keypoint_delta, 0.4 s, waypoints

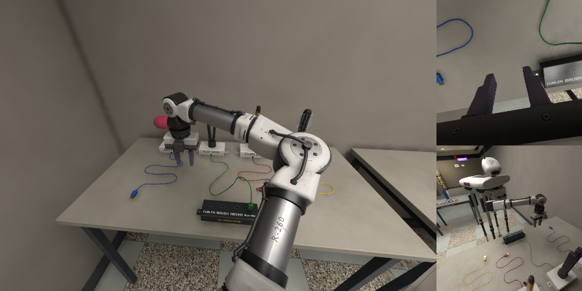R -127 379 466, 0 100 2, 100 0 -9, 40. Base. Camera 552, 0 55 84, 100 0 0

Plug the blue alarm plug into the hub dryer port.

R341528543489487421489489421 B500500500
